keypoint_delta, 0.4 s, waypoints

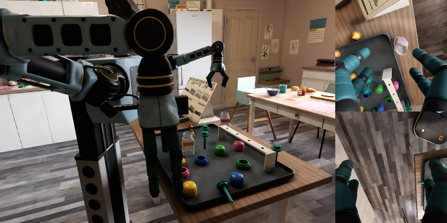R -22 199 327, 0 100 -1, -16 1 99, 112, tips 19 -66 131, 19 66 131, -19 66 131, -19 -66 131. L 290 221 1226, -1 100 0, 100 1 3, 64, tips 18 40 131, 19 -40 131, -19 -40 131, -19 40 131. Base. Camera 492, -1 29 96, 100 5 0

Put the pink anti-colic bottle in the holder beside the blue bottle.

R500500499499501501499500501t500500500i500500500m500500500r500500500 L543581456506499490498500511t500500500i500500500m500500500r500500500 B500500500
